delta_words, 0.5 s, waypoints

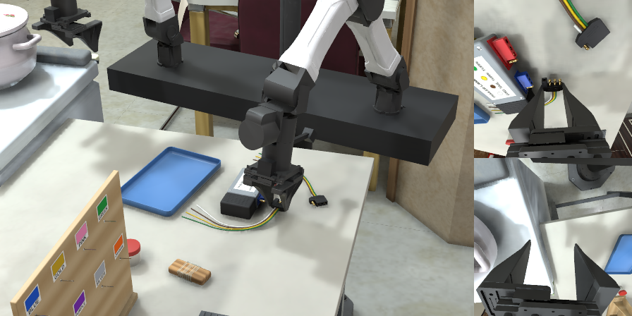R -377 697 1647, 0 100 -4, 85 -2 -53, 75. L 69 863 1221, -13 97 -21, 87 1 -49, 32. Camera 889, -1 53 85, 100 2 0

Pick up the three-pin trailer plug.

L right 4 up 18 near 12 tipaway 1 ccw 20 tipleft 1 close 10
